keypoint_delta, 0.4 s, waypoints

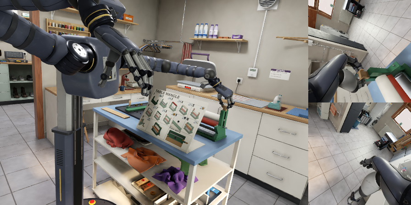R -64 83 463, 0 100 0, 96 0 -27, 96, tips 15 -12 123, 21 106 124, 4 106 125, -13 107 122, -28 104 102. L 473 273 1173, 32 91 27, -66 1 75, 24, tips 13 -28 124, 23 -66 125, 7 -67 125, -10 -43 56, -22 -41 51. Base. Camera 499, 2 24 97, 100 -10 0

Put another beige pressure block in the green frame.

R500500500t500500500 L500511500510500489491500511t504472489i498514495m499514495r500501500l500500500 B500500500
